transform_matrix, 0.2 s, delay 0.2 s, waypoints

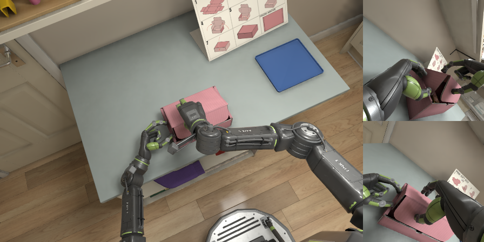R 587 62 998, 27 -1 -96, 96 -2 27, 62, tips 14 8 124, 23 84 125, 7 84 125, -10 40 66, -21 39 60. L 597 140 940, 5 -100 0, -99 -5 -15, 37, tips 16 -22 124, 23 -73 125, 6 -75 126, -10 -40 66, -22 -39 60. Base. Camera 227 152 1867, 38 -8 -92, -40 -91 -9
right matrix: 0.018 0.962 0.273 0.587 1.000 -0.017 -0.006 0.062 -0.001 0.273 -0.962 0.998; gripper: 0.062; thumb: 0.014 0.008 0.124; index: 0.023 0.084 0.125; middle: 0.007 0.084 0.125; ring: -0.010 0.040 0.066; little: -0.021 0.039 0.060
left matrix: -0.151 -0.987 0.048 0.597 -0.012 -0.047 -0.999 0.140 0.988 -0.151 -0.005 0.940; gripper: 0.037; thumb: 0.016 -0.022 0.124; index: 0.023 -0.073 0.125; middle: 0.006 -0.075 0.126; ring: -0.010 -0.040 0.066; little: -0.022 -0.039 0.060
base: 0.000 0.000 0.000

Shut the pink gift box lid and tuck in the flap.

right matrix: 0.017 0.976 0.219 0.597 1.000 -0.016 -0.004 0.062 -0.001 0.219 -0.976 0.986; gripper: 0.046; thumb: 0.016 0.016 0.124; index: 0.023 0.083 0.125; middle: 0.007 0.085 0.125
left matrix: -0.135 -0.990 0.046 0.594 -0.030 -0.043 -0.999 0.139 0.990 -0.136 -0.024 0.927; gripper: 0.038; thumb: 0.003 -0.016 0.123; middle: 0.005 -0.065 0.123; ring: -0.010 -0.040 0.065; little: -0.021 -0.039 0.060
